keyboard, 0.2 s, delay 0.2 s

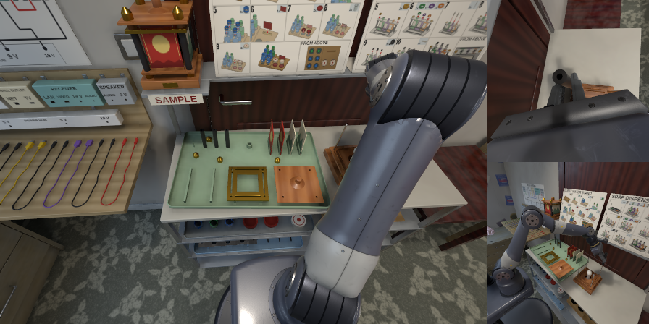R 491 451 586, 58 77 27, 42 1 -91, 16. Base. Camera 691, 0 78 62, 100 0 0

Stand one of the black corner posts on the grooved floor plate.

> f2 x16
